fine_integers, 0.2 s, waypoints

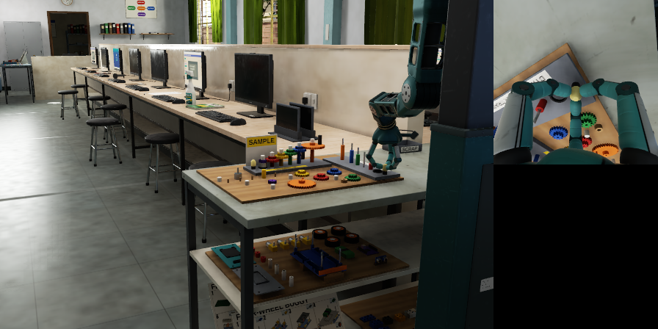R 389 -133 813, 0 0 -100, -52 85 0, 16, tips 0 -16 136, 14 8 137, -14 8 137. Base. Camera -960 968 1241, 89 -38 -24, -40 -92 0
38932,-13264,81307,8535,-30194,23,1562,0,-1630,13634,1370,791,13674,-1404,810,13684,0,0,0

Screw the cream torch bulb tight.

38942,-13259,81201,2623,-31346,-37,0,0,-1030,13234,670,391,13074,-704,411,13084,-2,0,-1
